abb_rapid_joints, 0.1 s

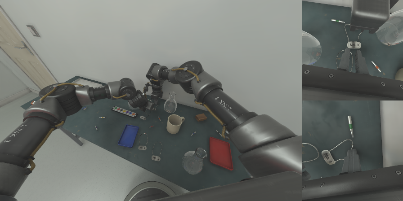R joints 94 -2 -130 42 -63 31 -96, 672 -139 812, 0 0 -100, 83 -55 0, 0. L joints 84 5 -94 87 -56 -27 -57, 597 -77 854, 44 -37 -82, -65 -76 0, 14. Torso joints 670. Base. Head -9 44. Camera 130 -13 1370, 71 -11 -69, -16 -99 0
T_ROB_R: MoveAbsJ [93.5,-2.1,-129.8,42.0,-63.4,31.2,-96.1], vmax, fine, tool0;
T_ROB_R: g_MoveTo 0.0;
T_ROB_L: MoveAbsJ [84.3,5.0,-94.5,87.1,-56.0,-27.0,-56.6], vmax, fine, tool0;
T_ROB_L: g_MoveTo 14.3;
Set_torso [670.1];
Set_base [0.0,0.0,0.0];
Set_head [-9.0,44.0];

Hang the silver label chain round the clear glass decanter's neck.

T_ROB_R: MoveAbsJ [94.9,0.9,-126.5,47.1,-63.2,27.7,-94.3], vmax, fine, tool0;
T_ROB_R: g_MoveTo 0.4;
T_ROB_L: MoveAbsJ [84.4,5.0,-94.4,87.3,-56.1,-27.1,-56.4], vmax, fine, tool0;
